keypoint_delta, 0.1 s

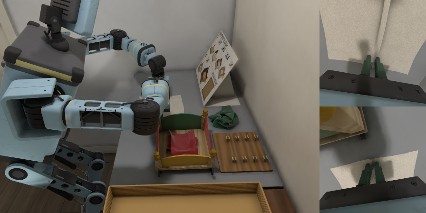R -57 753 932, 0 100 0, -100 0 2, 13. L -53 753 1157, 0 100 0, -100 0 2, 12. Base. Camera 1527, -4 58 81, 100 7 0

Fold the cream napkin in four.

R501504501494500498503500498 L500504500503500500494500501 B500500500
